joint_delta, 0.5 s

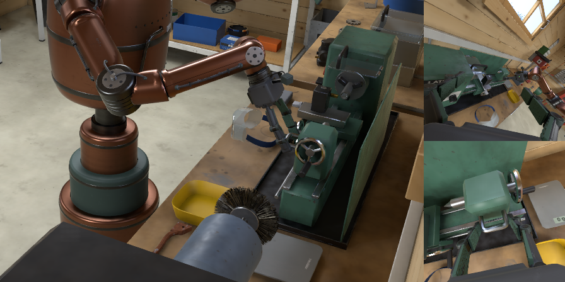R joints 54 50 -30 87 -130 82 32, 724 -260 1053, 54 0 -84, 0 -100 0, 71. L joints 25 56 11 107 -81 64 -6, 576 255 1287, 62 -73 -29, -65 -68 33, 138. Torso joints 469. Camera 1077 -1781 1923, -31 81 -50, 92 39 7

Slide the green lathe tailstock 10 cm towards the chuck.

R518476486502484514524492 L498500502498502501496500
